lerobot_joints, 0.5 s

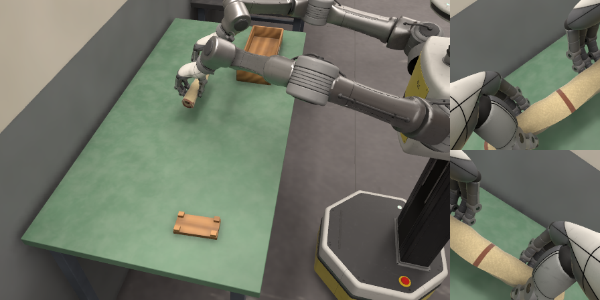R joints 90 35 -64 52 -110 65 -142, 837 -60 95, 2 10 -99, 100 2 3, 28, tips 14 24 136, 25 68 137, 7 67 136, -12 66 132. L joints 109 39 -111 77 89 -40 64, 836 78 94, 1 -11 -99, -100 10 -2, 27, tips 15 -27 135, 26 -70 136, 7 -70 136, -12 -68 131. Torso joints 592. Base. Camera 455 1094 894, 18 -68 -71, -97 -25 0
{"right_j1.pos": 89.9, "right_j2.pos": 35.0, "right_j3.pos": -64.4, "right_j4.pos": 52.1, "right_j5.pos": -109.8, "right_j6.pos": 65.3, "right_j7.pos": -141.7, "right_grip.pos": 27, "right_thumb_x.pos": 14.0, "right_thumb_y.pos": 23.6, "right_thumb_z.pos": 135.8, "right_index_x.pos": 24.6, "right_index_y.pos": 67.6, "right_index_z.pos": 136.5, "right_middle_x.pos": 6.6, "right_middle_y.pos": 67.2, "right_middle_z.pos": 136.3, "right_ring_x.pos": -11.6, "right_ring_y.pos": 66.4, "right_ring_z.pos": 132.0, "left_j1.pos": 109.4, "left_j2.pos": 39.4, "left_j3.pos": -110.5, "left_j4.pos": 77.3, "left_j5.pos": 89.1, "left_j6.pos": -40.2, "left_j7.pos": 63.9, "left_grip.pos": 26, "left_thumb_x.pos": 14.5, "left_thumb_y.pos": -26.7, "left_thumb_z.pos": 135.1, "left_index_x.pos": 26.5, "left_index_y.pos": -70.4, "left_index_z.pos": 136.1, "left_middle_x.pos": 6.5, "left_middle_y.pos": -69.6, "left_middle_z.pos": 135.8, "left_ring_x.pos": -11.8, "left_ring_y.pos": -68.1, "left_ring_z.pos": 131.0, "t1.pos": 592.1, "forward.pos": 0.0, "left.pos": 0.0, "turn_left.pos": 0.0}

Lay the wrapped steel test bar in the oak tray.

{"right_j1.pos": 84.8, "right_j2.pos": 52.0, "right_j3.pos": -61.6, "right_j4.pos": 73.2, "right_j5.pos": -107.6, "right_j6.pos": 68.8, "right_j7.pos": -139.2, "right_grip.pos": 12, "right_thumb_x.pos": 18.9, "right_thumb_y.pos": 60.4, "right_thumb_z.pos": 123.8, "right_index_x.pos": 22.2, "right_index_y.pos": 47.8, "right_index_z.pos": 129.3, "right_middle_x.pos": 5.9, "right_middle_y.pos": 56.9, "right_middle_z.pos": 131.6, "right_ring_x.pos": -11.1, "right_ring_y.pos": 60.0, "right_ring_z.pos": 129.6, "left_j1.pos": 116.0, "left_j2.pos": 35.5, "left_j3.pos": -111.8, "left_j4.pos": 88.1, "left_j5.pos": 82.8, "left_j6.pos": -43.0, "left_j7.pos": 81.6, "left_grip.pos": 12, "left_thumb_x.pos": 19.5, "left_thumb_y.pos": -68.5, "left_thumb_z.pos": 118.9, "left_index_x.pos": 22.6, "left_index_y.pos": -47.6, "left_index_z.pos": 128.1, "left_middle_x.pos": 6.0, "left_middle_y.pos": -57.1, "left_middle_z.pos": 130.7, "left_ring_x.pos": -11.5, "left_ring_y.pos": -64.6, "left_ring_z.pos": 130.1, "t1.pos": 592.9, "forward.pos": 0.0, "left.pos": 0.0, "turn_left.pos": 0.0}
